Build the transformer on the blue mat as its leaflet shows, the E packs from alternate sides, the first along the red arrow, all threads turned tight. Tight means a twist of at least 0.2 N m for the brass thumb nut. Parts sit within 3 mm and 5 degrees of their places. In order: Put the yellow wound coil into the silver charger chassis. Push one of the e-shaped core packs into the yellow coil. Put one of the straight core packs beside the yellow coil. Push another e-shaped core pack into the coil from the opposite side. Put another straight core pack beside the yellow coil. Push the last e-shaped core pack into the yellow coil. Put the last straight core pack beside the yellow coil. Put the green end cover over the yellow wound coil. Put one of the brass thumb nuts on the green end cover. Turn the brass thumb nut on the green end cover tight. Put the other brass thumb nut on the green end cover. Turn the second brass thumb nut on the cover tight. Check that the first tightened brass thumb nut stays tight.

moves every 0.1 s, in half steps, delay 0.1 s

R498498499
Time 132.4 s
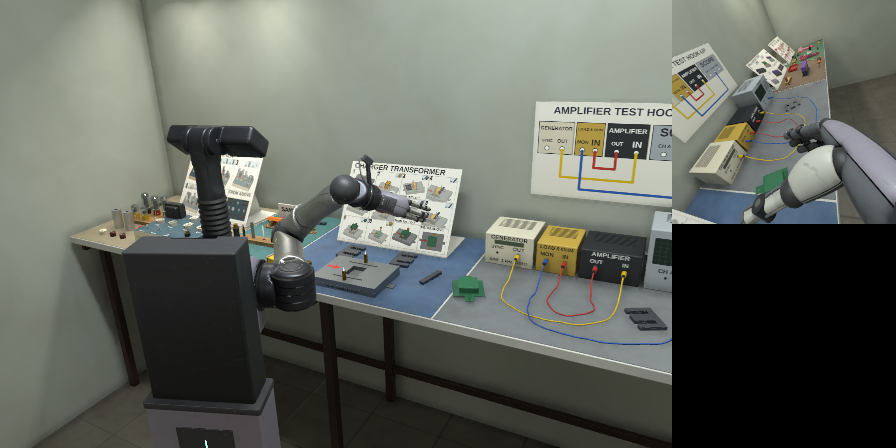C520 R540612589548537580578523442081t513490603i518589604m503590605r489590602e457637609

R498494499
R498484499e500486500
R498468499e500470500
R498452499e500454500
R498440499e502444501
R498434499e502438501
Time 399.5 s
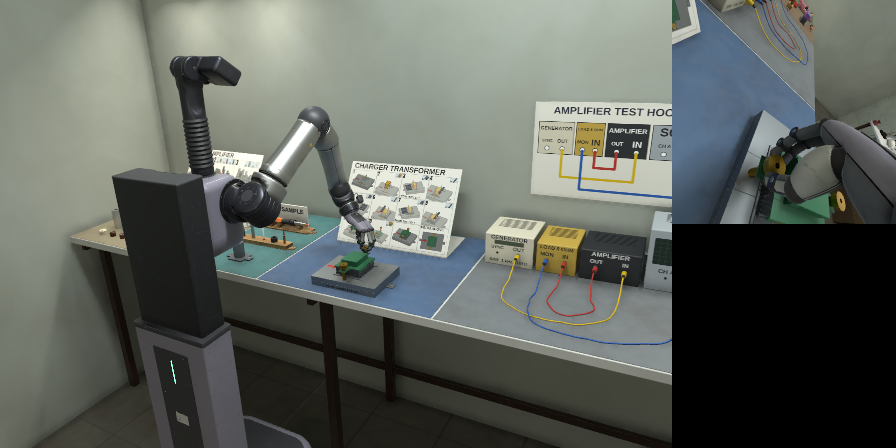C520 R512669657499600500564501423016t511525604i520553605m505554605r491536547e480564634

Rt499500500i501500500m499500500r501499501
Rt500499500i501501500m500502500
Rt500498500i500503500m500503500
Rt500497500i500504500m500504500
Rt500496500i500505500r500500502
Rt501496500i499504500m500502500r500499504
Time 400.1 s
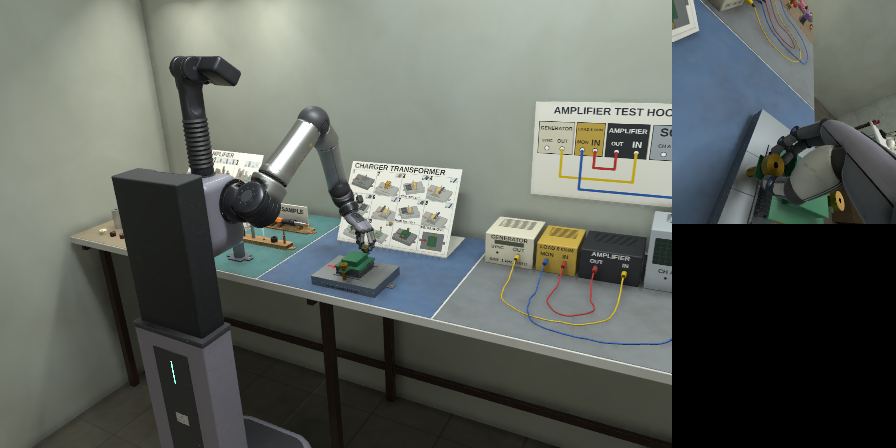C520 R512669656499600500564500423023t510522604i521556605m505557605r492535548e480564634

Rt502498500i499502500m501501500r500499505
Rr500499505
hold
hold
R499498502501462498500r500500501
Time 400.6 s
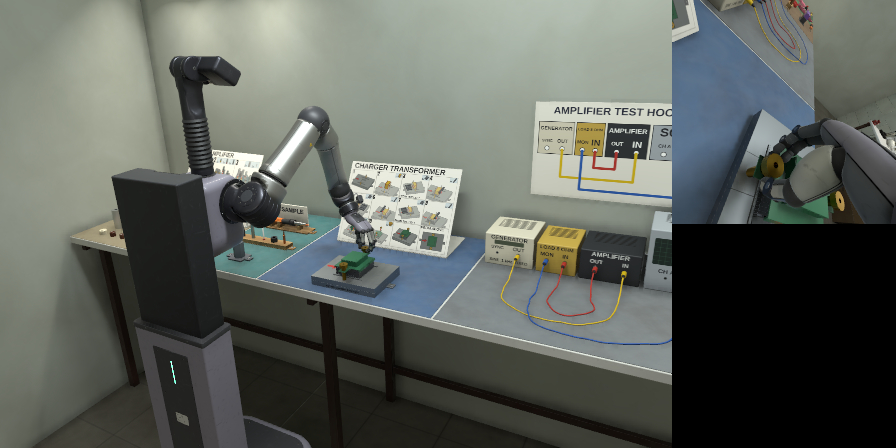C520 R512669656499600500564500423029t512518604i520560605m505559605r492534554e480564634

R502498505501424498500e478474490
R500498504501390498500
R497498501500386500500t500504500i500497500m500496500e471464481
R494498500499414502500t500505500i500496500m500495500
hold
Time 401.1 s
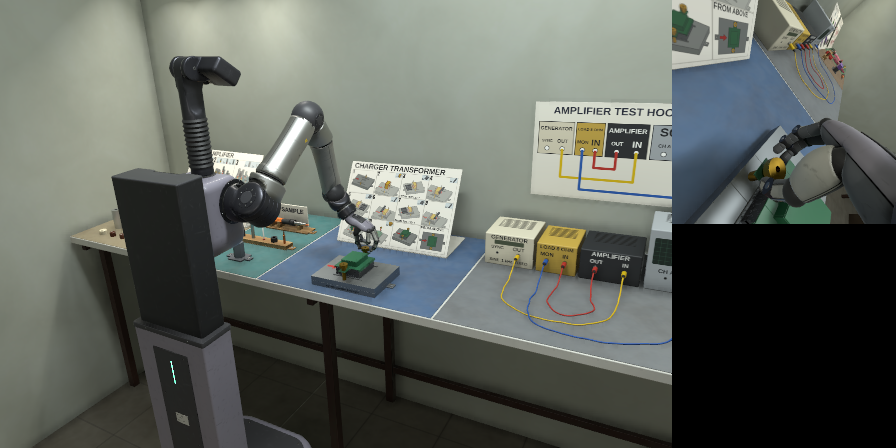C520 R513669657500600500593500462028t512519604i520559605m505559605r492534555e476560632

Rt500499500i500496500m500495500
Ri500496500m499500500
hold
Ri500496500m500501499
Rt501507499i499498500m500496499
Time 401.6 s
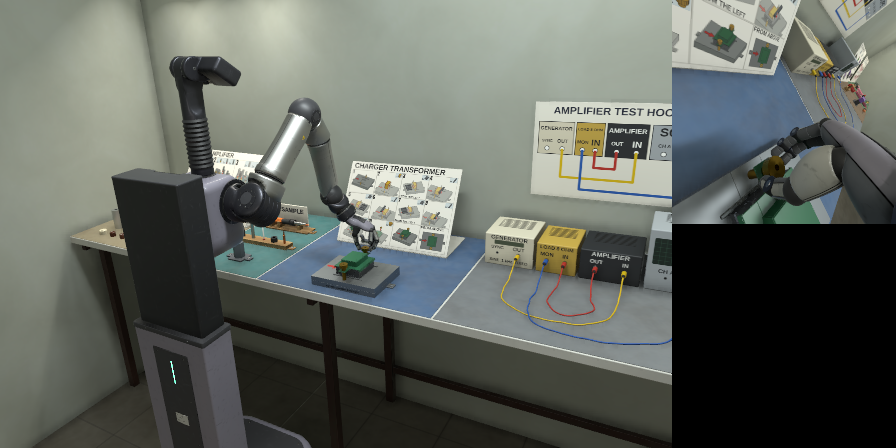C520 R512669657499600500598501482022t512520604i520554605m505556605r492534555e474558631

Rt502522494i498491497m500489496r500501498
Rt504534485i497484493m499483492r500500497
Rt503531486
Rt503531486i498484494m500483493r500500498
Rr500500498
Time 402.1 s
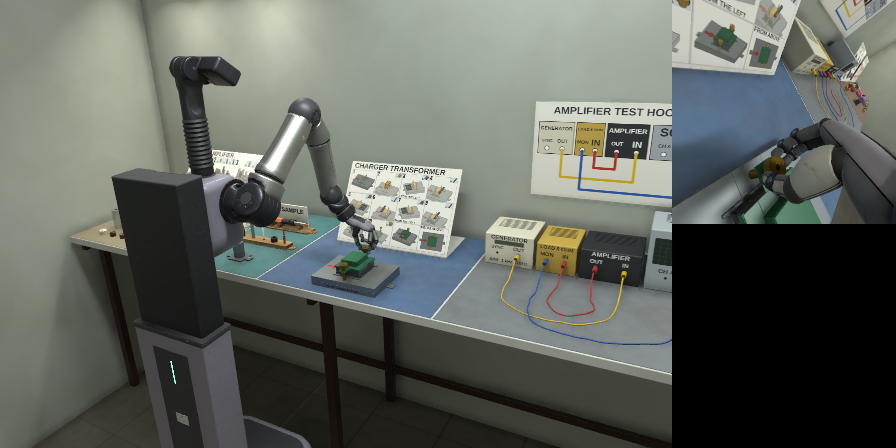C520 R512669657499600500598501482016t513524604i519552605m503554604r492534553e474558631

Rr500500498
Rt502525490i498486495m501486494r500500498
Rr500500498
Rt502529487i497485494m500485492r500500498
R499500502500506500500t503535483i496482493m499482491r500501498
R499500502500522500500t503536481i496482492m498481490
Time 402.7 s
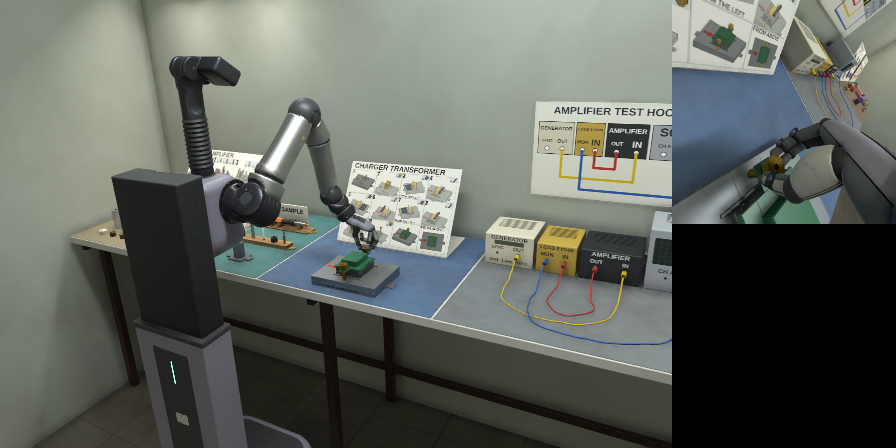C520 R512669657500600500598500482016t514524604i521552605m506553605r492534549e474558631

R498500499500528500500t503533484i498483493m498482491
Rt504532485i499485494m495483492r499501499
R496498499500512500500t505533484m494482491
Rt506534484
Rt507536481i497484493m499479489r500501499
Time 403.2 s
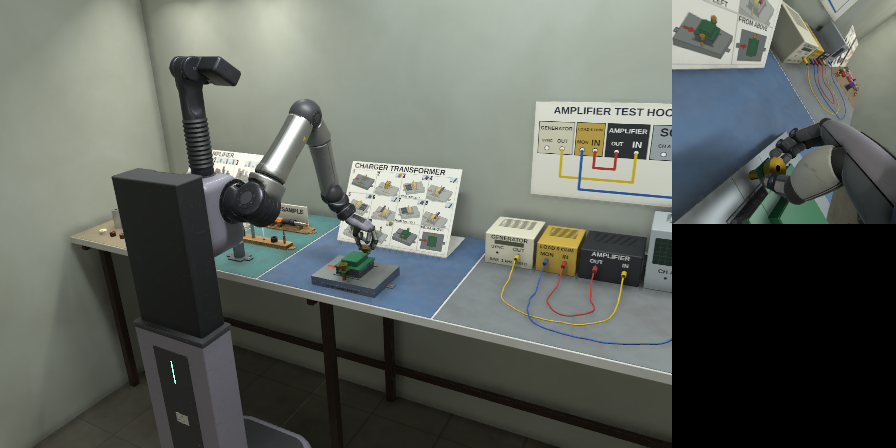C520 R512669657499600500595501469015t511524604i521551605m503553605r491536547e475559632

Ri496483492m504483491
R498498499500502500500
R500498500500514500500t506533484i496484493m502484492
R499498502500528500500t504528488i498485494m497485493
R499498504500526500500t504531485i498483493m496484492
